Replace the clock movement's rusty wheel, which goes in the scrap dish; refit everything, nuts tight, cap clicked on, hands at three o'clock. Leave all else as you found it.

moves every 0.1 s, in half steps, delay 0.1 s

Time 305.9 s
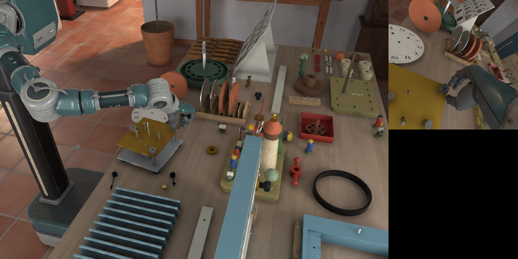C538 R486679485500600500559500580020t511529625i524564625m506563625r490540566l479539559e394627445

R435496529
R470498496t508506499
R519500458t503502499
R554502456t501500500
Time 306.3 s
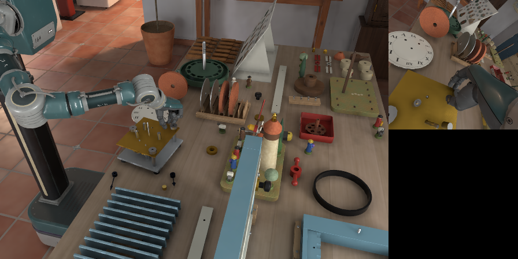C538 R480678485500600500559500581021t516531624i524564625m507569627r490540566l479539559e389627442

R564502469t499499500
R528500507m500496499e526492519
R478498546m500499500
R442496548
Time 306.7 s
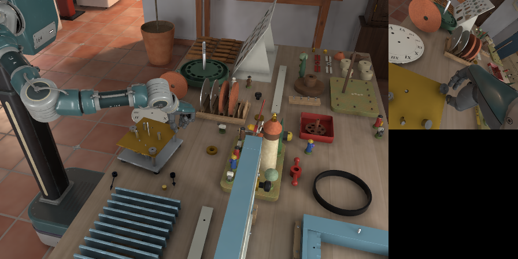C538 R486679485500600500559500580020t512528624i524564625m506563625r490540566l479539559e394626445

R435496529t504502500
R471498494t507507500
R519500458t502503500
R554502456t500501500
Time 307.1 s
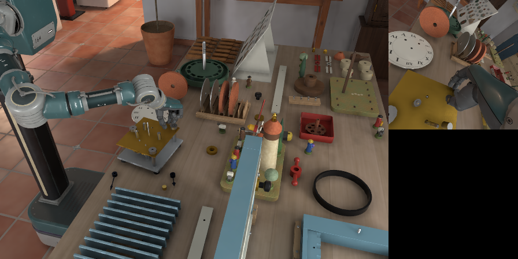C538 R481678484500600500559500581022t516531624i524565625m507569627r490540566l479539559e389627441

R564504469t499499500m499494498
R528500507
R478498546
R442496548e466502472
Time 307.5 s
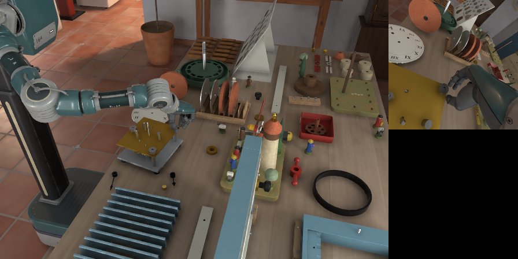C538 R486679485500600500559500580020t511528624i524564625m506563625r490540566l479539559e394627445

R435498529e458498466
R470498496t507506499
R519500458
R554500456t500501500
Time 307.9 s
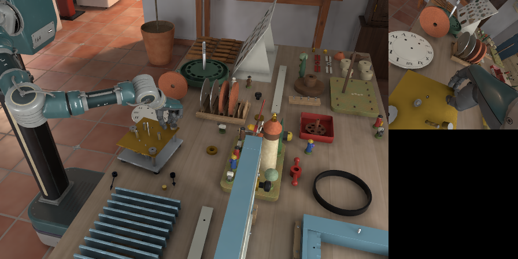C538 R481679484500600500559500581022t516530624i524565625m507569627r490540566l479539559e389627441

R564502469
R528500507
R479498545
R444496547
